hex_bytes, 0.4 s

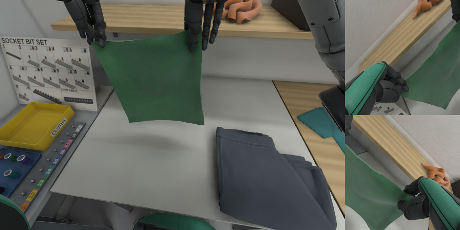R 42 137 317, 0 100 8, -3 -8 100, 0, tips 17 48 121, 21 59 126, 4 54 125, -13 49 122, -27 51 109. L -179 137 349, 1 100 8, -31 8 -95, 0, tips 13 -58 117, 21 -45 122, 2 -55 126, -12 -48 122, -27 -50 109. Base. Head 8 42. Camera 1287, -1 76 65, 100 2 0

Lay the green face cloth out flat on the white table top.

81C7248C7800800800FFF8008008008008008008008008008008008008008008008298DE8B2800800800FFF800800800800800800800800800800800800800800800800800800800800
